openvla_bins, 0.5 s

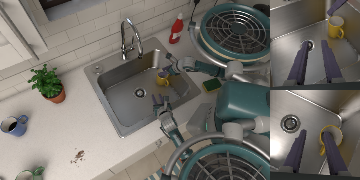R 161 -109 1119, -44 9 89, 62 -69 37, 35. L 114 34 994, -13 -48 86, 99 -13 8, 26. Camera 1141, 0 -47 -88

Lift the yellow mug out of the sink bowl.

128 133 137 128 128 128 113 128 133 137 128 128 128 82
